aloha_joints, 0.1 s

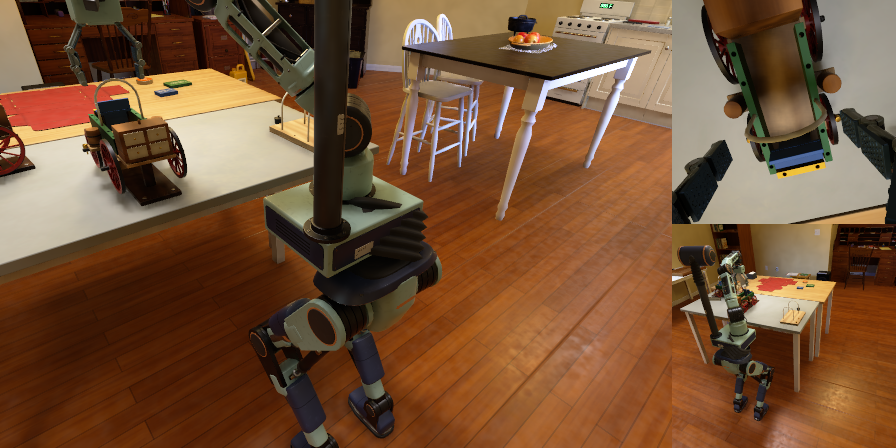R joints -47 41 -39 51 25 94 18, 550 292 1074, 1 0 -100, 0 100 0, 116. Torso joints 271. Base. Camera -563 545 1320, 63 -56 -54, -65 -76 3
[-0.823, 0.724, -0.685, 0.891, 0.428, 1.637, 0.306, 0.84, 0.271, 0.000, 0.000, 0.000]

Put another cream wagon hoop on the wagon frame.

[-0.790, 0.693, -0.684, 0.868, 0.415, 1.687, 0.283, 0.84, 0.271, 0.000, 0.000, 0.000]
